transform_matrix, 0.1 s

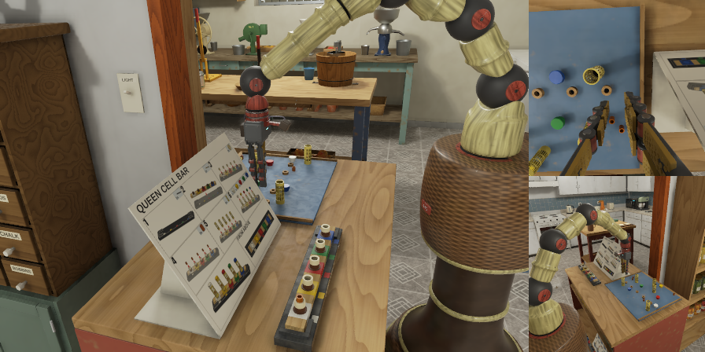R 724 28 105, -1 0 -100, 36 93 0, 24. Base. Camera 750 1093 595, -3 -91 -42, -100 5 -4
matrix: -0.934 0.357 -0.008 0.724 0.357 0.934 0.002 0.028 0.008 -0.001 -1.000 0.105; gripper: 0.024
base: 0.000 0.000 0.000

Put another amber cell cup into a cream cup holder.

matrix: -0.934 0.357 0.001 0.775 0.357 0.934 0.000 0.014 -0.001 0.001 -1.000 0.089
